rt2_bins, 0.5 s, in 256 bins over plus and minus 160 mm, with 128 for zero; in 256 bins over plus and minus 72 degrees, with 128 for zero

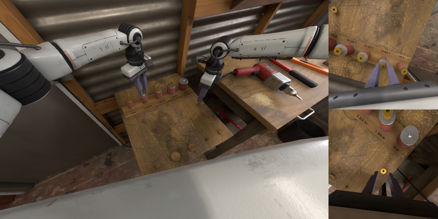R 489 -297 826, -1 0 -100, 71 -71 0, 39. L 563 10 862, 1 0 -100, -66 75 0, 24. Base. Head -12 55. Camera 141 -15 1276, 56 -12 -82, -21 -98 0

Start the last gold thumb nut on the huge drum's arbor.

0 128 128 128 128 128 128 177 128 128 121 128 129 114 227 128 128 128 128 128
